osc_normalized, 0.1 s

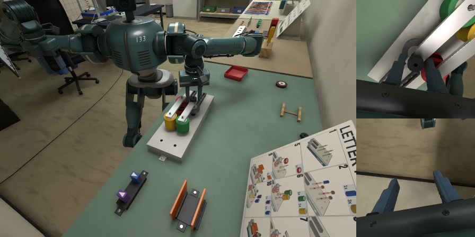R 289 -265 242, 0 1 -100, -1 100 1, 62. L 306 301 132, 1 1 -100, 16 -99 -1, 35. Base. Camera 844 310 542, -71 -10 -70, -10 99 -5

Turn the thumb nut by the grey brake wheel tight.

[0.000, 0.000, 0.000, 0.000, 0.000, 0.000, -0.12, 0.000, 0.000, 0.000, 0.000, 0.000, 0.000, 0.37, 0.000, 0.000, 0.000]
